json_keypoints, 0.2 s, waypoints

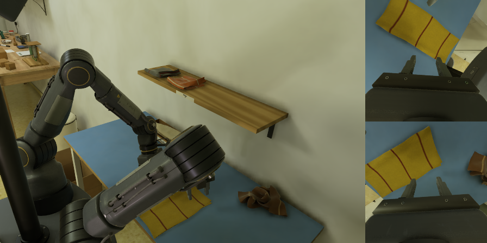R 477 -178 92, 18 2 -98, 90 -41 16, 53. L 397 -35 88, -3 -39 -92, -90 -39 19, 53. Base. Camera -75 -664 784, 60 64 -48, 75 -66 6
{"right": {"points": [455.1, -181.2, 209.8, 444.0, -163.1, 86.1, 509.9, -193.3, 97.5]}, "left": {"points": [400.0, 12.7, 198.1, 363.6, -48.9, 95.0, 429.6, -20.4, 80.7]}, "base": [0.0, 0.0, 0.000]}

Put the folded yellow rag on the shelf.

{"right": {"points": [447.2, -200.4, 203.7, 429.5, -176.6, 81.8, 499.1, -198.6, 89.5]}, "left": {"points": [411.4, 4.6, 194.9, 373.3, -48.4, 87.8, 443.0, -27.8, 77.9]}, "base": [0.0, -0.2, 0.000]}
